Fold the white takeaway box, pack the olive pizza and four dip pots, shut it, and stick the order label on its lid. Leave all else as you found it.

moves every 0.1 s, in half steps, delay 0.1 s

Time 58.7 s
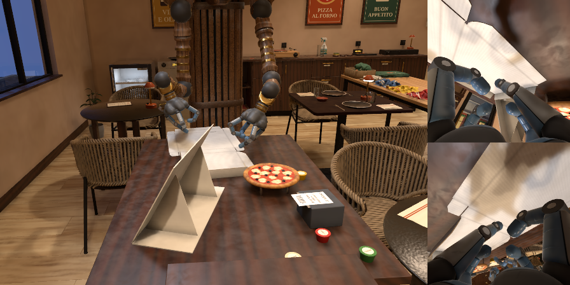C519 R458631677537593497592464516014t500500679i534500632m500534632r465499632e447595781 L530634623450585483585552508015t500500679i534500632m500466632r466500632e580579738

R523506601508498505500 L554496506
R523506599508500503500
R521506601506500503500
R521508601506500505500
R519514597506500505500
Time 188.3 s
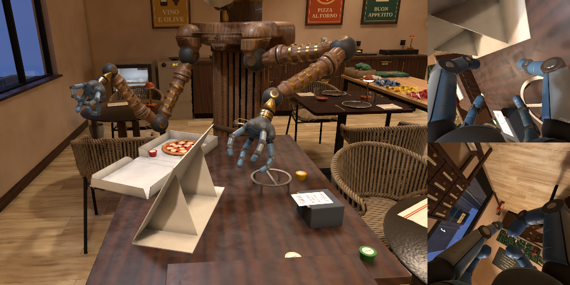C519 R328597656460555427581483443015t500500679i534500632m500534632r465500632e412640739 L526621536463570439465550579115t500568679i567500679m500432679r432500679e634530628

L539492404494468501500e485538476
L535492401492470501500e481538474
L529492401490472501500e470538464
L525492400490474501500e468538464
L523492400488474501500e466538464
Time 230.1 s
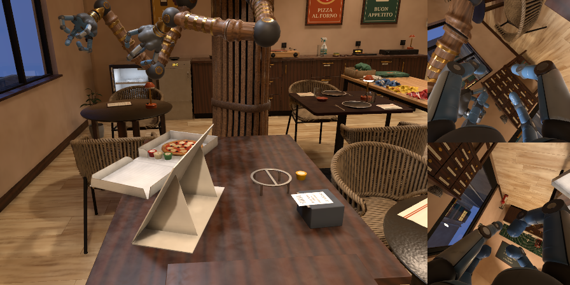C519 R328518656460555427581483443015t500500679i534500632m500534632r465500632e412562739 L401532665430554546560580497083t500551679i551500679m500448678r448500679e547514598

L491488489496500514500e506572537
L491488487496500514500e506570539
L494490485498500514500e505568543
L496494483498500514500e505568545
L498496482497500512500e503566547
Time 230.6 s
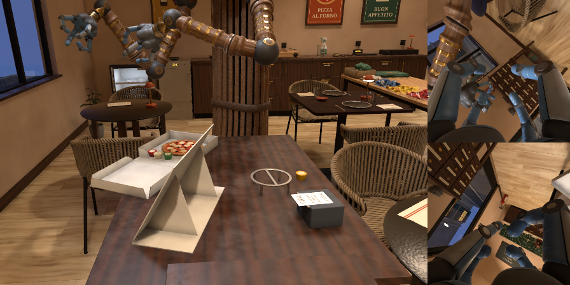C519 R328518656460555427581483443015t500500679i534500632m500534632r465500632e412562739 L399529660423545546548587494083t500551679i551500679m500448678r448500679e548532609

L500498478497500512500e503562549
L501500476497498512500e502560551
L503502476497498512500e502558555
L505504474497496510500e500556556
L506506468495496509500e500552556
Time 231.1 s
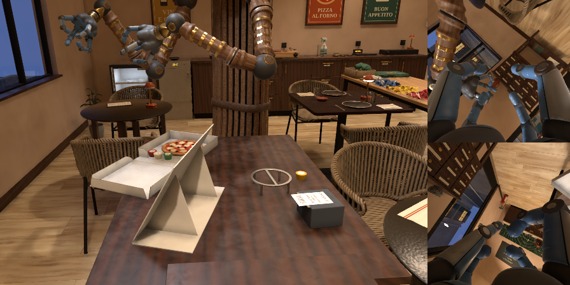C519 R328518656460555427581483443015t500500679i534500632m500534632r465500632e412561739 L399528654419539543540591492083t500551679i551500679m500448678r448500679e549549623

L508510461495494509500e500548556
L510512451493492509500e499546558
L515516439491490507500e499544558
L520522430489486505500e499540558
L525528416487484505500e499538558
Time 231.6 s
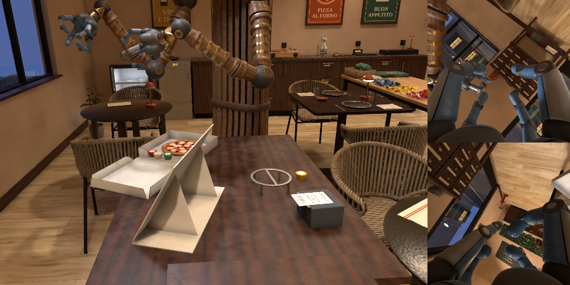C519 R328518656460555427581483443015t500500679i534500632m500534632r465500632e412562739 L402532638413536534534593488083t500551679i551500679m500448678r448500679e549561639

L533534403486482502500e499534558
L544542392486478498500e500530556
L557552384485476494500e502528557
L570564379485474490500e500526556
L584572381485472486500e500524554
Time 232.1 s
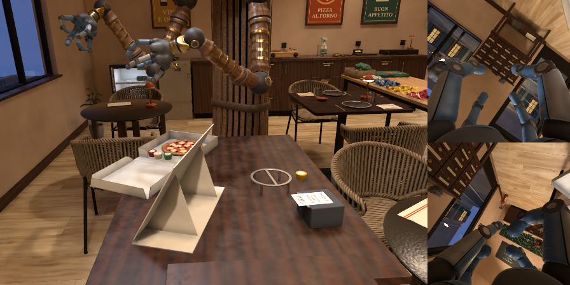C519 R328518656460555427581483443015t500500679i534500632m500534632r465500632e412561739 L416545607409541511538591483083t500551679i551500679m500448678r448500679e549570656

L595580390488474485500e502522555
L604588401490476483500e500520554
L613596412492476479500e500518554
L621600425496476477500e500516552
L630602438499478476500e500512550
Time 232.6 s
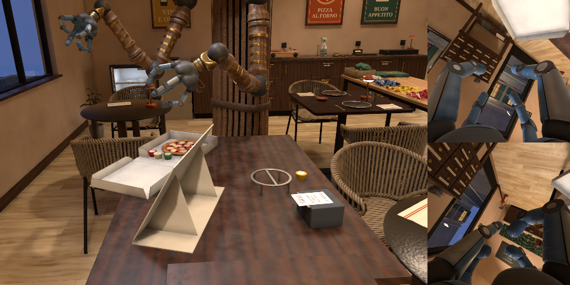C519 R328518656460555427581483443015t500500679i534500632m500534632r465500632e412562739 L446570580417555489556582486083t500551679i551500679m500448678r448500679e549575671

L639606449499480472500e501510544
L646604456499482470500e502508538
L653600463502482468500e503506530
L662594470504482466500e504504523
L668584475506482466500
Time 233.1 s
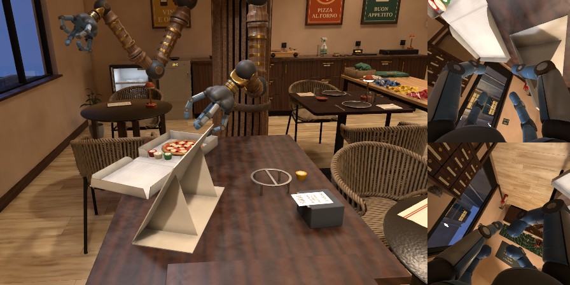C519 R328518656460555427581483443015t500500679i534500632m500534632r465500632e412562739 L487598569437574477576565498083t500551679i551500679m500448678r448498679e549578683

L669574481508482467500
L663564486508484467500r500503500
L654554493508484469500
L643540498509486473500
L635530503509486475500
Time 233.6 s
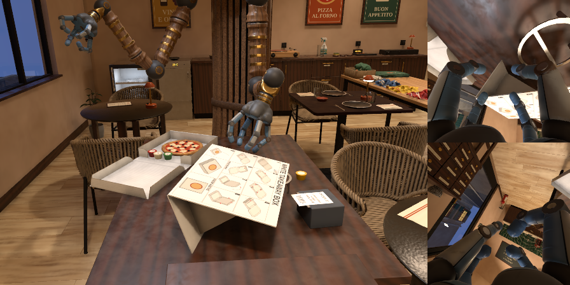C519 R328518655460555427581483443015t500500679i534500632m500534632r465500632e412562739 L530615567462589476590542513083t500551679i551500679m500448678r448500679e552578684

L624524504509488475500
L614518509509488477500
L604514510508488481500
L593510512508490483500
L585508514508492483500
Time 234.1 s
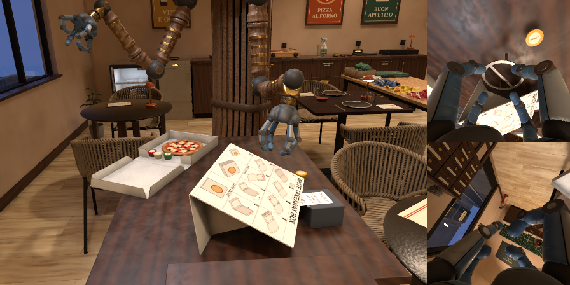C519 R328518655460555427581483443015t500500679i534500632m500534632r465500632e412562739 L561621570481596481594524526083t500551679i551500679m500448678r448500679e555578683

L573506514508492487500
L563504513505492489500
L555502514505494489500
L545502513505496491500
L535502510505496494500
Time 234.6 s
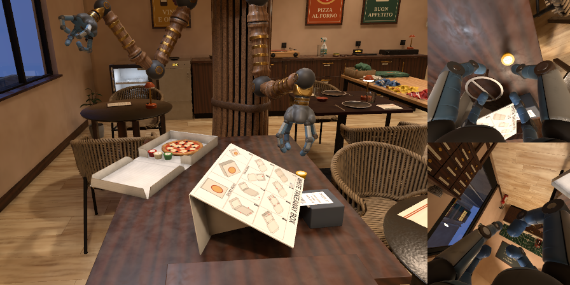C519 R328518655460555427581483443015t500500679i534500632m500534632r465500632e412562739 L578622574492599486594513532083t500551679i551500679m500448678r448500679e556577682

L527502509502496496500
L519502508502498496500
L511502505
hold
hold
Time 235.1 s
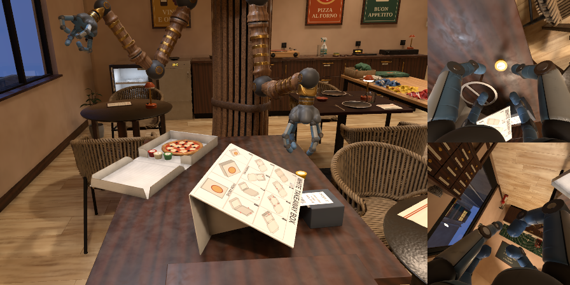C519 R328518655460555427581483443015t500500679i534500632m500534632r465500632e412562739 L583623575494599487594510534083t500551679i551500679m500448678r448500679e557577681

L500500502
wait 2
L500500502
hold
L500500502
L500500502
hold
L498500502500498502500t500496500i496500500m500503500r503500500
L492496497501488512500t500495500i495500500m500508500r509500500
L487492494502478522500t500495500i495500500m500510500r510500500
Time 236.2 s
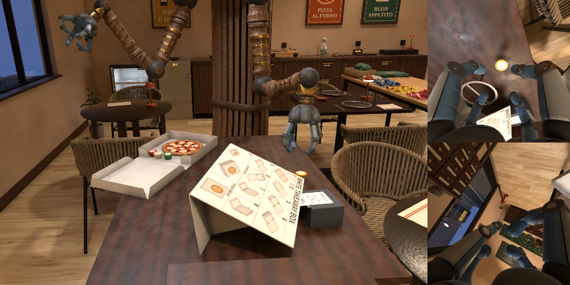C519 R328518656460555427581483443015t500500679i534500632m500534632r465500632e412562739 L581622575491599487592513538078t500548679i549500679m500451678r451500679e557577680

L485492494501476526500t500495500i495500500m500504500r505500500
L483492494501476528500t500495500i495500500m500504500r503500500
L483490494501476528500t500497499i496500499m500503499r503500499
L485490494503476528500t500494498i492500498m500509498r509500498
L485492494503476528500t500499500i498500500m500501500r501500500
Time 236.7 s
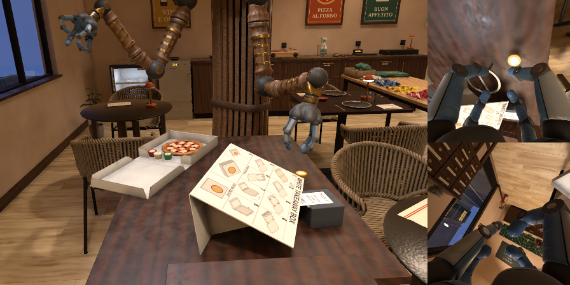C519 R328518655460555427581483443015t500500679i534500632m500534632r465500632e412562739 L576619573469594484574534558062t500541678i542500678m500460678r460500678e560576678

L483492494501476528500t500497499i495500499m500503499r503500499
L483492494501476528500t500502501i502500501m500496501r496500501
L482492496501476526500m500497501
L483494494501476526500i503500501
L483494494501476528500m500499501
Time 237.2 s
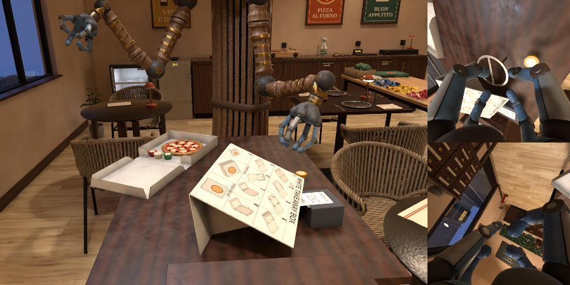C519 R328518655460555427581483443015t500500679i534500632m500534632r465500632e412562739 L569616570450583475545550574063t500541679i541500679m500458678r459500678e560577679

L483496492501476528500
L483498490501476528500
L481502490501476526500
L481506488501474526500
L481508486501474528500
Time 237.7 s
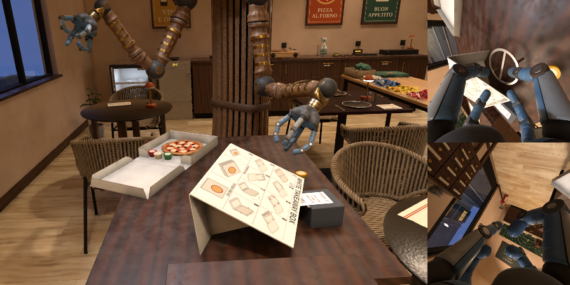C519 R328518655460555427581483443015t500500679i534500632m500534632r465500632e412562739 L564616566438570464516556582064t500541679i541500679m500458679r458500678e559577682

L482510484499476528500
L482512484499476526500
L482514484501476526500
L482514484501474526500
L482512482501474526500
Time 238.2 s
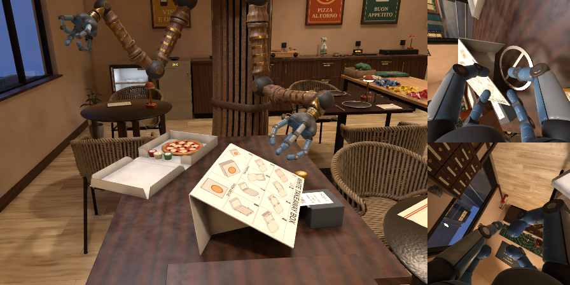C519 R328518655460555427581483443015t500500679i534500632m500534632r465500632e412562739 L559618561432554450482554582064t500541679i542500679m500458679r458500678e556578687

L480512484501474528500
L480512484499476528500
L480512484499476526500
L480512484501474526500
L482514484501476524500
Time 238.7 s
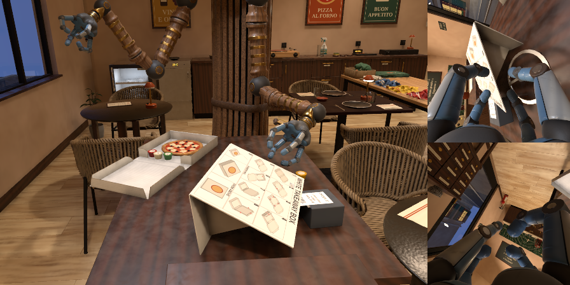C519 R328518655460555427581483443015t500500679i534500632m500534632r465500632e412562739 L553621555434537435451544575064t500541679i542500679m500458679r458500678e553579692

L483512486500478522500
L489508493500486514500
L494504499499494506500
hold
hold
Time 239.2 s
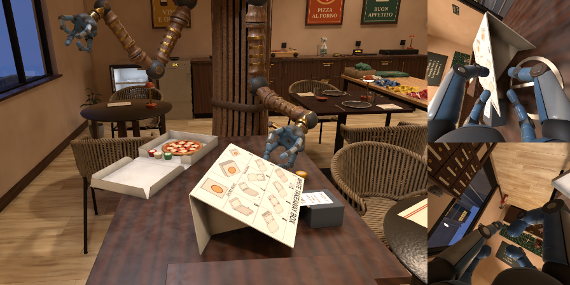C519 R328518655460555427581483443015t500500679i534500632m500534632r465500632e412562739 L551622552438530428438538569064t500541679i542500679m500458679r458500678e552579695

L498500498m500501500
L488504479t500495500i495500500m500505500r504500500
L481506458
L478506445t500495500i495500500m500505500r504500500
L480504445t500495500i495500500m500505500r504500500
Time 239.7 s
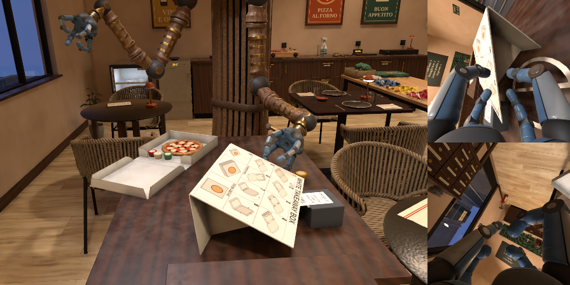C519 R328518655460555427581483443015t500500679i534500632m500534632r465500632e412562739 L547623544438530428438538569054t500537679i537500679m500463679r462500678e554578688

L484502462t500495500i495500500m500505500r504500500
L492500481t500495500i495500500m500505500r504500500
L497500494t500495500i495500500m500506500r504500500
L500500500t500495500i495500500m500506500r504500500
Lt500495500i495500500m500506500r504500500
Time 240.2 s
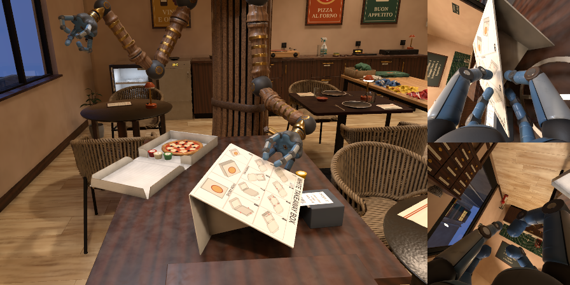C519 R328518656460555427581483443015t500500679i534500632m500534632r465500632e412562739 L545623538438530428438538569039t500529679i530500679m500471679r467500679e555578684

Lt500495500i495500500m500506500r504500500
Lt500495500i495500500m500506500r504500500
Lt500495500i495500500m500506500r504500500
Lt500495500i494500499m500506499r505500500
Lt500495500i494500499m500506499r505500500
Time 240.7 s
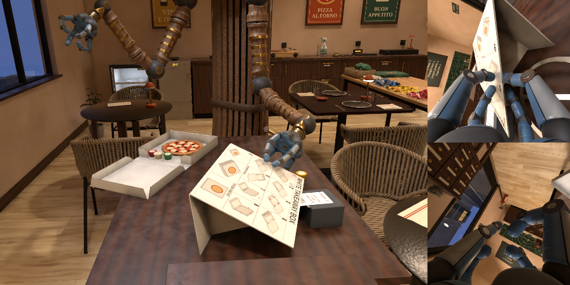C519 R328518655460555427581483443015t500500679i534500632m500534632r465500632e412562739 L545623538438530428438538569022t500521679i523500679m500479679r473500679e555578684

Lt500495500i495500500m500506500r505500500
Lt500495500i496500500m500505500r505500500
Lt500499500i496500500m500505500r505500500
Lt500501500i495500500r505500500
L500498502500500498500i495500500m500501499r505500500
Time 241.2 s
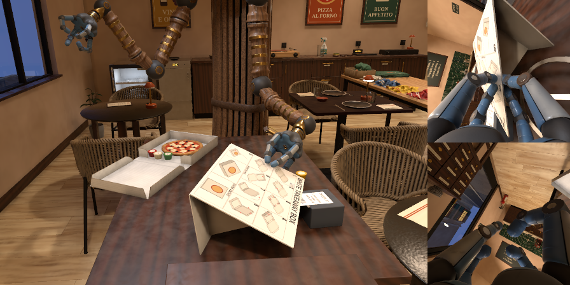C519 R328518655460555427581483443015t500500679i534500632m500534632r465500632e412562739 L545623538438530428438538569013t500517679i516500679m500485680r480500679e555578684

L487486507497500490500i495500500r505500500
L475474511492500481500t500498499i499500499m500502499r501500499
L466468514491498475500t500493497i493501496m500508497r508499496
L462470516491498475500t500489494i487501492m500515493r514499492
L458472519491498475500t500487492i483501489m499518489r518499489
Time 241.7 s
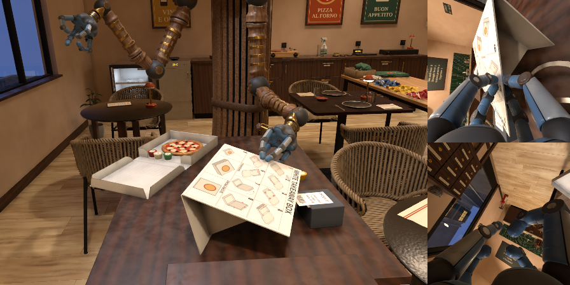C519 R328518656460555427581483443015t500500679i534500632m500534632r465500632e412562739 L538617540444537425446552566010t500517679i514499679m501488679r484501679e551579692

L458476519491498475500
L455480521493498477500i483502490r515497491
L453482521493496477500t500488494i484503491
L452484519493496475500r514495492
L452486519493498473500
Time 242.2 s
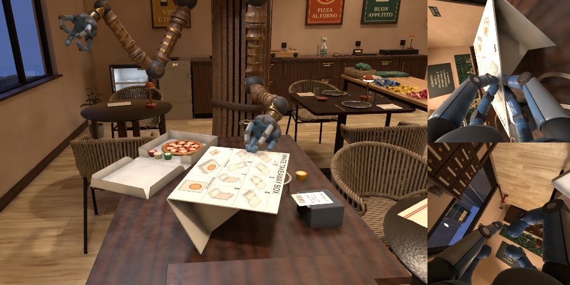C519 R328518656460555427581483443015t500500679i534500632m500534632r465500632e412562739 L526611544456542420458569559008t500516679i513499678m501488678r485502678e547579704

L452488519493498475500
L452490519495496475500
L450492518495496475500
L450494517495496475500
L450498518495496473500i484504490m497517489r514495492
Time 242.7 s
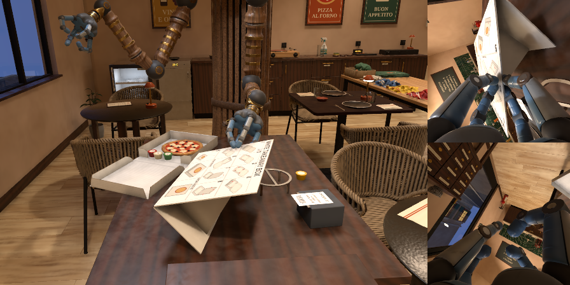C519 R328518656460555427581483443015t500500679i534500632m500534632r465500632e412562739 L513609549469545416475581553008t500516679i513499678m502488678r485502678e545578711

L450498517495496473500
L448500516495496475500
L450504517495494475500
L450506515495494473500
L454506513495496475500
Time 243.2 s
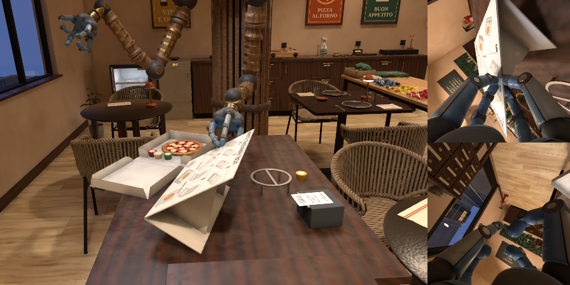C519 R328518656460555427581483443015t500500679i534500632m500534632r465500632e412562739 L498609552483546413495588547008t500516679i513499678m502488678r485502678e541578713

L473504509498496486500i484505490m496518489r513494492
hold
hold
hold
L502500500502498498500
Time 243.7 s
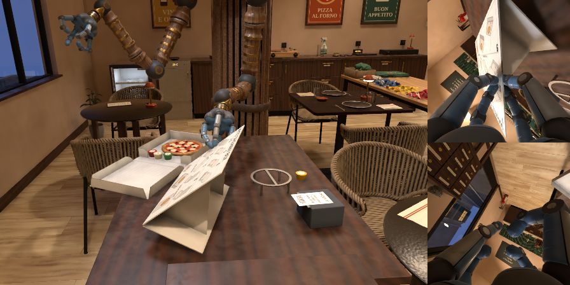C519 R328518656460555427581483443015t500500679i534500632m500534632r465500632e412562739 L495609553486545412500589545008t500516679i513499678m502488678r486501678e541578713

Lt501488493i484505490m494518489
L489504505503496494500
L469510509500496484500
L456512511497496475500
L454514511497496473500t501488493i484506490r512493492
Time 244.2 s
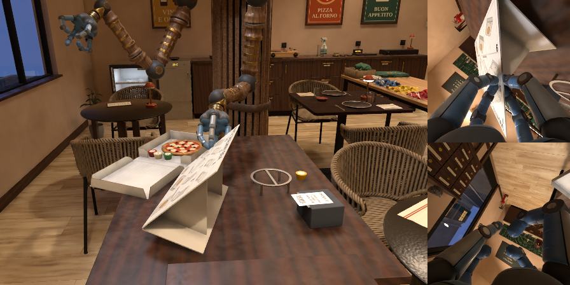C519 R328518656460555427581483443015t500500679i534500632m500534632r465500632e412562739 L489611554492545411509589544008t500516679i513499678m502488678r486501678e540578710

L456518511497496473500t501488493i484501490r512493493
L461520510497496475500
L467522510496498477500
L473520509498498480500
L479518508500498484500
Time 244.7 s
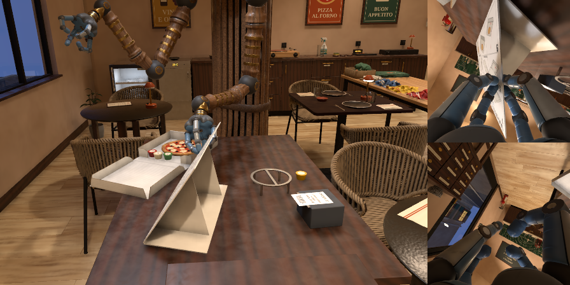C519 R328518656460555427581483443015t500500679i534500632m500534632r465500632e412562739 L478616557503541409529587540008t500516678i512499678m502488678r486501678e541579702

L487512505499498488500
L494506503t501489493m494518488
Lt501489494
Lt501489494
L502502500t501489494
Lt501489494
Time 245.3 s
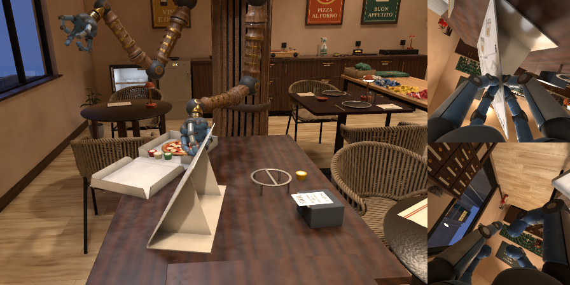C519 R328518656460555427581483443015t500500679i534500632m500534632r465500632e412562739 L476617557506540408534586539008t500515678i512499678m501488678r485501678e541579699

L502502502500498498500t501489494
Lt502489494
Lt502490494m495519488
Lt502490494r512492493
Lt502490494
Lt502490494e507500493
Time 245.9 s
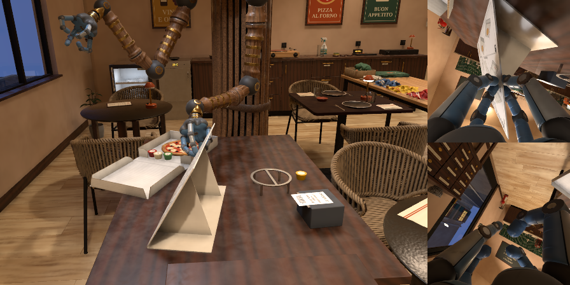C519 R328518656460555427581483443015t500500679i534500632m500534632r465500632e412562739 L476618557506539408534585539007t500515678i512498678m501488678r485501678e541579699

Lt502490494
Lt502490494e507500493
L502500500t502490494e507500491
Lt502490494e509500491
Lt502490494
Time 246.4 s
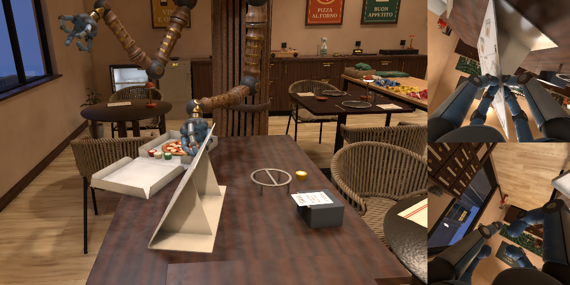C519 R328518656460555427581483443015t500500679i534500632m500534632r465500632e412562739 L476618557506539408534586539007t500515678i512498678m501488678r485501678e542579698

Lt502490494
Lt502490494e507500493
Lt502490494e507500493
L502500500500500500500t502491495i486501492m496518489r510496494e509500491
L502500502t501496498i494501497m498508496r505497498
L500500504t500501500i501500500m500499500r500499500
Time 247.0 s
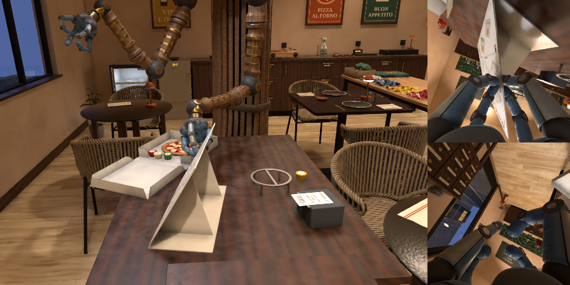C519 R328518656460555427581483443015t500500679i534500632m500534632r465500632e412562739 L476618557506539408534586539008t500515678i512498678m501488678r485501678e543579697

L502500504r499500500
Lt500502500i502500500m500498500r498500500
L502500504t500502500i502500500m500498500r497499500
L501500506t500504500i503500500m500496500r496499500
L504500521t500509500i511500500m500488500r490499500
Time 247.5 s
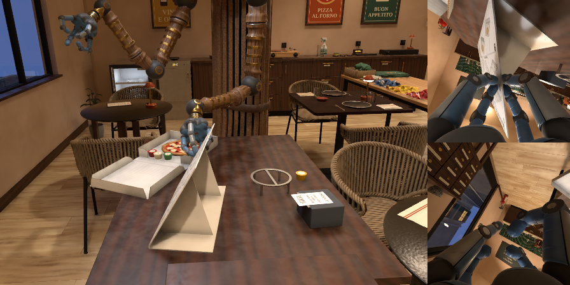C519 R328518656460555427581483443015t500500679i534500632m500534632r465500632e412562739 L476618558506539408534586539014t500519679i515499678m501485678r482501678e544579697

L508500537t500514500i517501500m499483500r485499500
L519500561504504498500t500517500i521501501m499480501r481499501
L533496582511508495500t500518500i521501501m499480501r480499501
L545492584515512494500t500517500i519500501m500481501r481500501
L554490571519514492500r488500500
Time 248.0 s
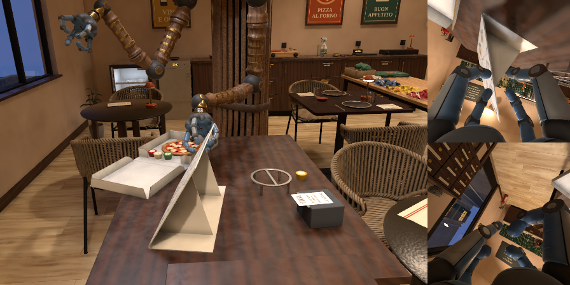C519 R328518656460555427581483443015t500500679i534500632m500534632r465500632e412562739 L483617575502546411539581543065t500543679i541500679m500459679r457500679e550578715

L563490551521516490500i507500500e540488559
L569490534525516489500r498500500e542490535
L574488520527518489500e534492520
L577488517528520487500
L579488515528520487500
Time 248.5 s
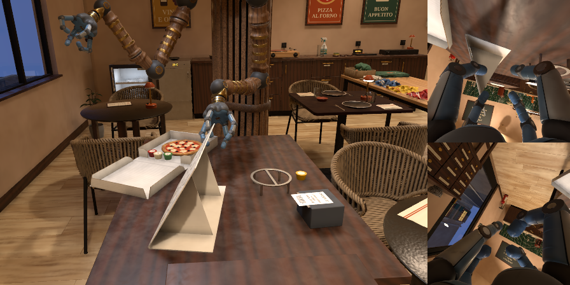C519 R328518656460555427581483443015t500500679i534500632m500534632r465500632e412561739 L501614585494566425555565553078t500549679i548500679m500452679r451500679e560575726

L581490513530520487500
L582496507529520489500
L586504502529520489500
L593512494530520487500
L600520491530520487500
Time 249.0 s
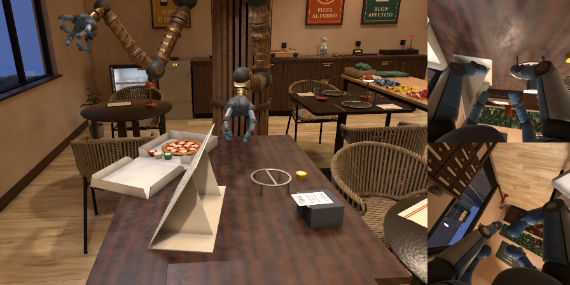C519 R328518656460555427581483443015t500500679i534500632m500534632r465500632e412561739 L523614588489584447572544555078t500549679i548500679m500452679r451500679e561576723

L602524487530520487500
L602526487532520487500
L602524487532520487500
L600524485530518487500
L599528483528518487500
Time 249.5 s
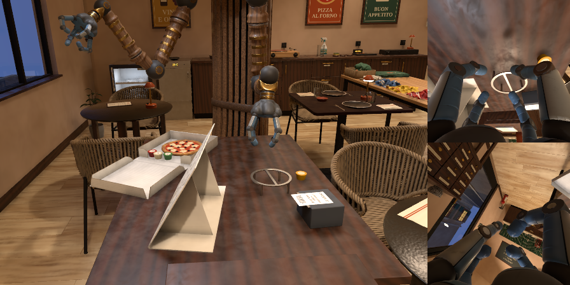C519 R328518656460555427581483443015t500500679i534500632m500534632r465500632e412561739 L551621586491596474585521548078t500549679i548500679m500452679r451500679e556579705

L597530479528518487500
L592534468523514489500
L587538459519512490500
L582542455517510490500
L576540454515508490500
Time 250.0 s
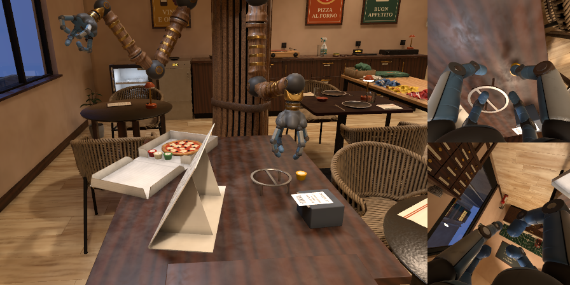C519 R328518655460555427581483443015t500500679i534500632m500534632r465500632e412561739 L575631578497600495593505537078t500549679i548500679m500451679r451500679e549577680

L554530466509506493500
L528516481
L511506493500500496500
hold
hold
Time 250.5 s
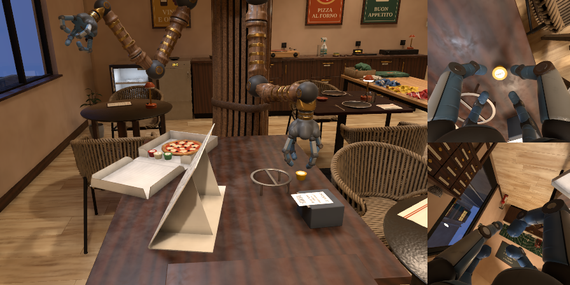C519 R328518656460555427581483443015t500500679i534500632m500534632r465500632e412561739 L583635573500600500594500535078t500549679i548500679m500451679r451500679e548575670

hold
hold
L502500502
hold
hold
L502502502
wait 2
L504528502i499500500m500502500r501500500
L504556502t500494500i494500500m500507500r507500500
